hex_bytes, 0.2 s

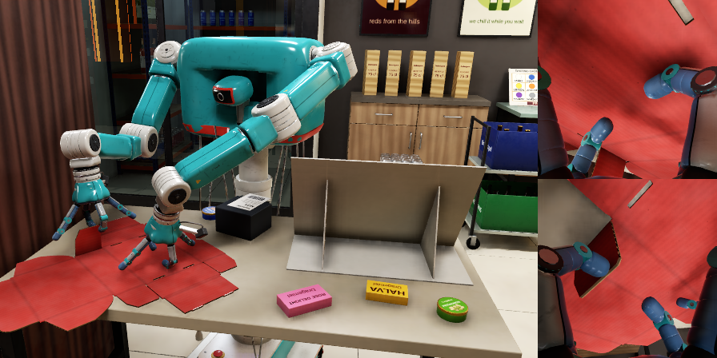R -416 467 1008, 12 99 -11, 66 -16 -73, 43, tips 0 -28 111, 95 0 110, 0 28 111, -95 0 109. L -261 521 974, -25 94 25, 64 35 -69, 42, tips 0 27 111, 93 0 111, 0 -28 111, -95 0 110. Base. Camera 535, 0 31 95, 100 -1 0

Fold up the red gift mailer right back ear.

8039008888258057FEA9B800800800800800800800800800800800800800800800800800800A50800800800800800800800800800800800800800800800
